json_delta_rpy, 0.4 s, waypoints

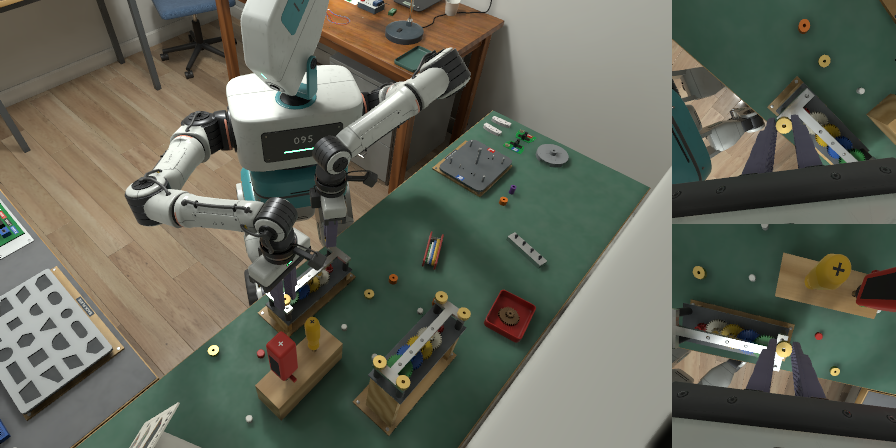R 510 -118 137, 0 0 -100, 62 -79 0, 23. L 361 18 131, 0 0 -100, 100 -9 0, 23. Base. Camera 1070 -160 1029, -63 17 -76, 24 97 2

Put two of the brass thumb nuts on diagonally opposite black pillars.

{"right": {"position": {"x": -1.3, "y": 2.9, "z": -7.1}, "rotation": {"roll": 0.3, "pitch": -0.1, "yaw": 5.1}, "grip": 0.01}, "left": {"position": {"x": -0.1, "y": -0.2, "z": 0.5}, "grip": 0.00}}
